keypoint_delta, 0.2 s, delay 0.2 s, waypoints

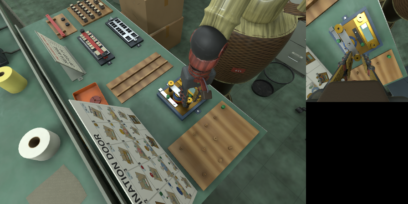R 119 540 296, 0 100 1, 98 0 19, 32. Base. Camera 635, -4 88 47, 100 4 0

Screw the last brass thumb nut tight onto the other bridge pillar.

R500500500525499466476499535 B500500500
